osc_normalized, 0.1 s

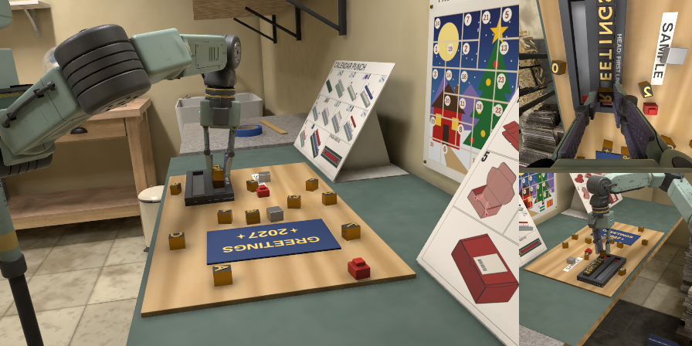R 606 77 933, -12 0 -99, 99 -1 -12, 25. Camera 584 -831 1177, 12 95 -28, 99 -14 -7

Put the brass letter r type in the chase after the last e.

[0.001, 0.006, -0.014, 0.000, 0.000, 0.000, 0.65]
